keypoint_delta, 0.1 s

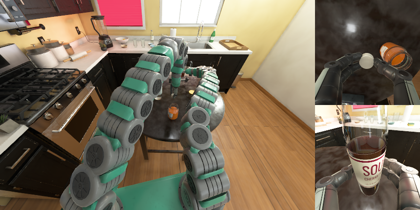R 251 490 1011, -47 32 82, 87 -1 50, 45, tips 0 -31 144, 12 31 146, -12 33 146. L 113 464 578, 0 100 0, 5 0 -100, 21, tips 0 19 144, 12 -19 146, -12 -19 146. Camera 590, 0 70 72, 100 0 0

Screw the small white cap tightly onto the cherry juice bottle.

R506498457500502493470502485t500532487i500473492m500473491 L511444472505500513495500482t500468482i500528487m500526488
